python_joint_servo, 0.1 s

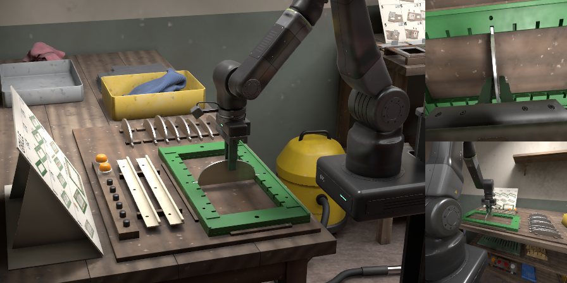R joints -10 31 104 0 45 9, 462 2 930, 0 0 -100, 1 -100 0, 13. Torso joints 469. Base. Camera 968 1551 1625, -26 -89 -36, -96 28 0
arm.servo_j([-0.168, 0.537, 1.823, -0.001, 0.780, 0.159])
arm.gripper.move(0.013)
torso.move(0.469)
base.move(0.000, 0.000, 0.000)

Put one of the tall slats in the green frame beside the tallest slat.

arm.servo_j([-0.168, 0.506, 1.811, -0.001, 0.823, 0.158])
arm.gripper.move(0.023)
